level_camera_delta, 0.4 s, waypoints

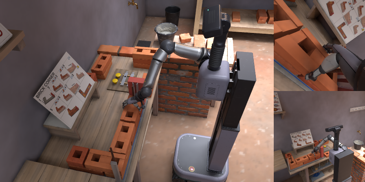R -113 1222 1005, -1 100 0, -97 -1 24, 81, tips 13 -11 102, 18 99 97, 4 98 100, -10 99 96. Base. Camera 1344, -5 72 69, 100 7 0

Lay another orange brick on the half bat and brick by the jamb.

R501503500500500500500t499521503i500492503m500492501r500497501 B500500500
